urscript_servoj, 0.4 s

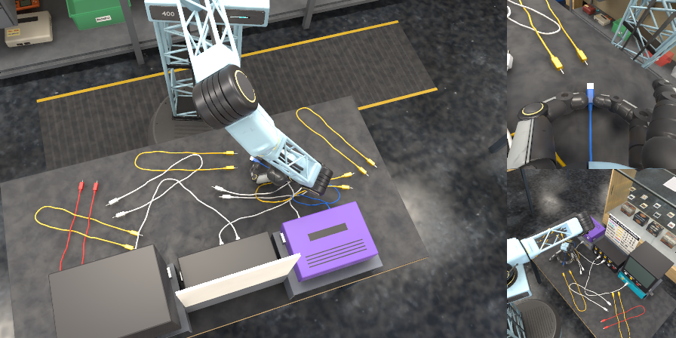R joints -11 86 35 87 131 -81 101, 457 229 17, -49 -60 -63, -84 52 16, 6, tips 0 -17 157, 30 110 168, 0 12 159, -30 113 167. Torso joints 765. Base. Camera 1095 138 1374, -41 5 -91, 0 100 6
servoj([-0.1920, 1.5026, 0.6130, 1.5214, 2.2831, -1.4067, 1.7587])
rq_move(245)
set_thumb([0.000, -0.017, 0.157])
set_index([0.030, 0.110, 0.168])
set_middle([0.000, 0.012, 0.159])
set_ring([-0.030, 0.113, 0.167])
set_torso([0.765])
set_base([0.000, 0.000, 0.0000])

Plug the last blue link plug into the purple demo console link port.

servoj([-0.1796, 1.4495, 0.6275, 1.5698, 2.3010, -1.4208, 1.7683])
rq_move(255)
set_thumb([0.000, -0.006, 0.151])
set_index([0.030, 0.097, 0.175])
set_middle([0.000, -0.007, 0.148])
set_ring([-0.030, 0.100, 0.175])
set_base([0.000, 0.000, -0.0006])
